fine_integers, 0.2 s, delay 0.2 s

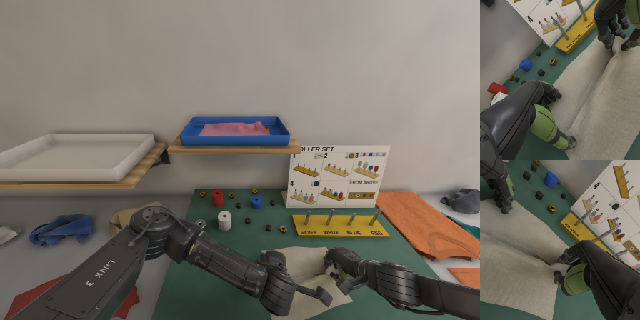R 380 -300 13, 1 1 -100, 99 15 2, 5, tips 17 43 119, 21 60 124, 4 67 124, -13 65 122, -28 67 109. L 368 -113 15, 3 -1 -100, -98 21 -3, 81, tips 14 4 124, 21 -91 125, 4 -92 125, -13 -93 122, -28 -94 107. Base. Head 0 32. Camera 111 -1 612, 85 0 -52, 0 -100 0
38007,-30043,1310,20461,23789,275,527,1673,4349,11913,2087,6021,12353,432,6731,12364,-1264,6547,12172,-2762,6708,10923,36779,-11286,1458,-19655,24254,-350,8118,1446,445,12354,2132,-9147,12536,370,-9201,12513,-1272,-9261,12199,-2784,-9438,10730,0,0,0,26,5501

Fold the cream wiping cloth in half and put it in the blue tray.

38152,-30102,1168,20518,23767,239,2575,1533,2631,12435,2086,6714,12559,439,6681,12579,-1266,6663,12172,-2764,6841,10923,35996,-11161,1051,-19605,24243,-378,9600,1570,1829,12010,2135,-9804,12541,366,-9885,12570,-1275,-9852,12204,-2779,-9845,10485,-10,-7,-4,55,5508
